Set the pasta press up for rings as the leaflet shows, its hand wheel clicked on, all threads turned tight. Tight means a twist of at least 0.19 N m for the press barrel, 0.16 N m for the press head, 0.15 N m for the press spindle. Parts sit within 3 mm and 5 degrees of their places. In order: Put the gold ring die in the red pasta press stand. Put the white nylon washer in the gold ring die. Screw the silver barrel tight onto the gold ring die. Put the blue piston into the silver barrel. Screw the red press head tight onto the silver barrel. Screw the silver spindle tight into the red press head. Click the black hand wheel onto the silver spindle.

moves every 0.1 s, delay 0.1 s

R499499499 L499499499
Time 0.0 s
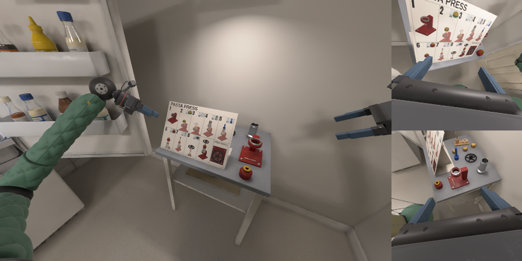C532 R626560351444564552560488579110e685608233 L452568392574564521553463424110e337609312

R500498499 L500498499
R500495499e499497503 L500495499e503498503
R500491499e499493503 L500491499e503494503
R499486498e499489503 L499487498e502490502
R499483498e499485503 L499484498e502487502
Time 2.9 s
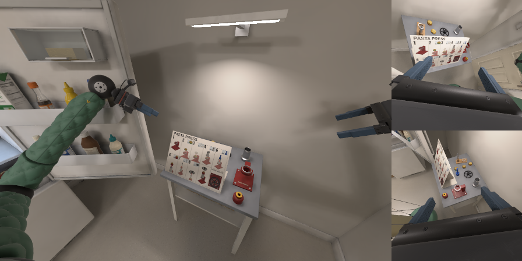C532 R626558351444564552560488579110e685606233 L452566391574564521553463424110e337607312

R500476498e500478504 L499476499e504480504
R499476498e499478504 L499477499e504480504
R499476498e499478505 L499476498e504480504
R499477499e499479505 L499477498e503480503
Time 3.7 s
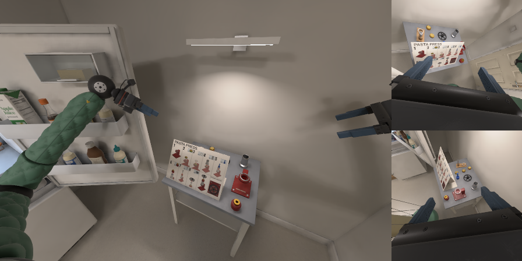C532 R626558350444564552560488579110e685607233 L452566391574564521553463424110e337608312

R499483499e498483503 L499483498e503484502
R500487499e498488503 L500488498e504488502
R500491498e498492504 L500491499e504493503
R499496498 L499495499
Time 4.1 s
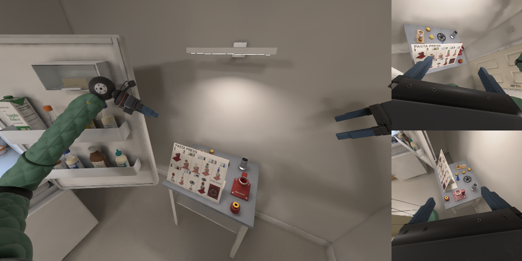C532 R626560350444564552560488579110e685608232 L452568391574564521553463424110e337609311

R499498499
hold
hold
hold
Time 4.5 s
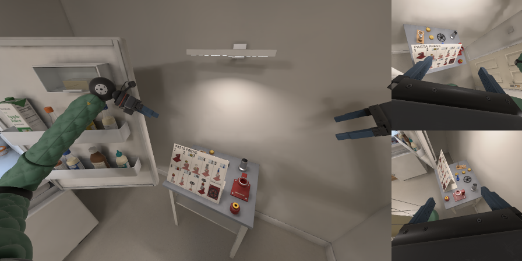C532 R626560351444564552560488579110e685608232 L452568391574564521553463424110e337609311

L499496495503498505500
L499494491506497510500
L498493489507496513500
L498493488507496514500
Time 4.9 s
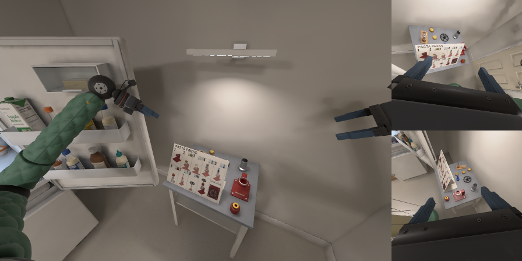C532 R626560350444564552560488579110e685608232 L452567390569568525557470424110e336605311

L499493489507495514500
L498492489508495514500
L498492489508496514500
L498493490507497513500
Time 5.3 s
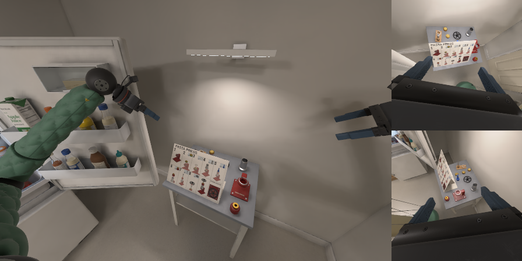C532 R626560350444564552560488579110e685608232 L451565386552577537567491426110e334596314

L498494492505497510500
L498495493503498507500
hold
L499498498501500501500
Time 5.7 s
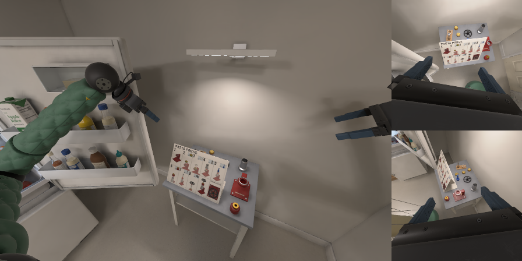C532 R626560350444564552560488579110e685608232 L451563383538581545570507429110e334591318

hold
hold
hold
hold
L499498498
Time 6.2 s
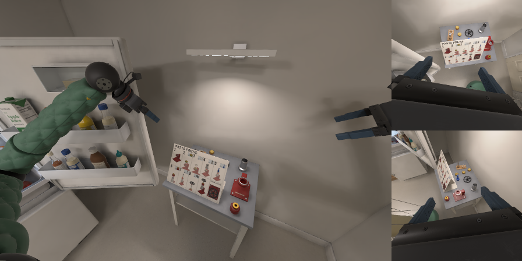C532 R626560350444564552560488579110e685608232 L451563383538581546570508429110e335591319

L498498497
hold
hold
hold
B501498503
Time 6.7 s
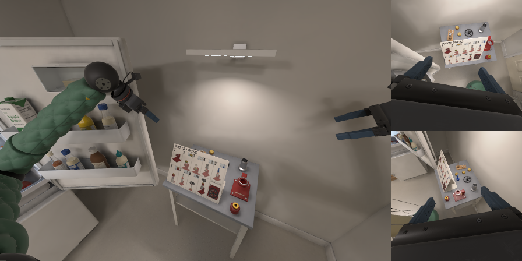C532 R626560350444564552560488579110e685608232 L451563382538580546570508429110e334591318

B503491512
B507480526
B511470540
B514461551
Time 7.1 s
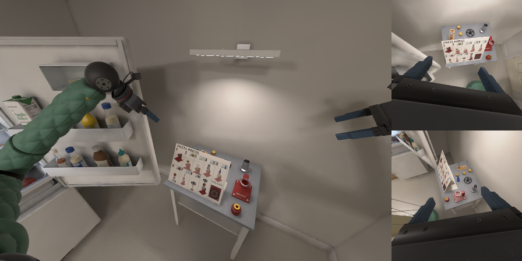C532 R627559351444565552560488579110e687608232 L451563383538580546570508429110e336591319

B517455560
B519450566
B520448569
B520447571
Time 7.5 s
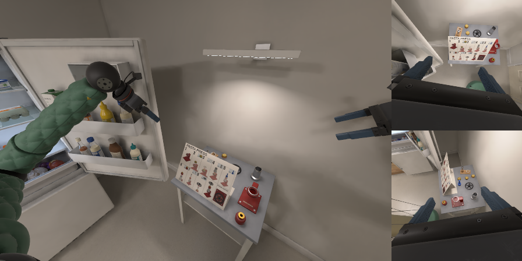C532 R627560351444564552560488579110e685609233 L451562383538581546570508429110e335591319

B520449570
B518453563
B515459554
B512467543
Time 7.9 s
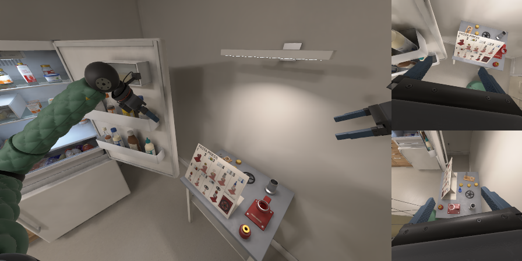C532 R626560351444564552560488579110e684608233 L450562383538581546570508429110e334591318

B509477531
B505487518
hold
hold
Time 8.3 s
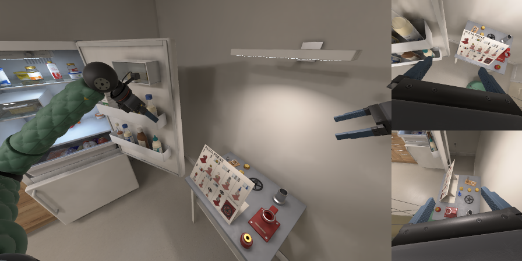C532 R625560350444564552560489579110e683608232 L449562382538581546570508429110e332590317

hold
hold
hold
R502500500
